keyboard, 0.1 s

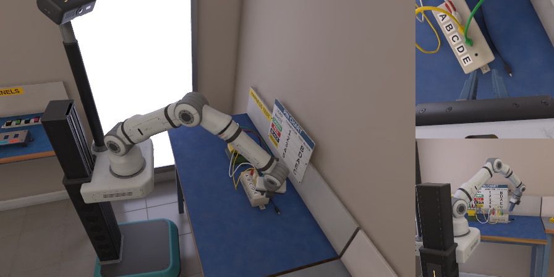R 267 932 755, 5 93 37, 99 1 -14, 24. Base. Camera 1047, 1 64 76, 100 -2 0

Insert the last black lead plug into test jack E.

> d6 f2 s2 k4 q2
